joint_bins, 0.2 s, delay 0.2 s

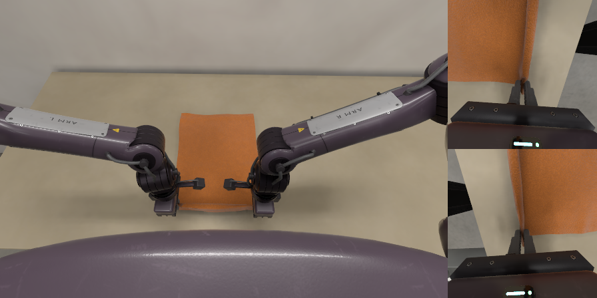R joints 87 27 -125 120 -59 -17 89, 293 -99 256, -4 1 -100, 100 0 -4, 6. L joints 83 40 -121 122 -62 -21 77, 297 147 256, -3 0 -100, -100 1 3, 8. Torso joints 886. Base. Head 0 60. Camera 122 0 899, 49 0 -87, 0 -100 0

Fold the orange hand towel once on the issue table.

134 130 133 124 124 141 123 17 134 127 133 124 121 140 128 18 128 128 128 128 128 128
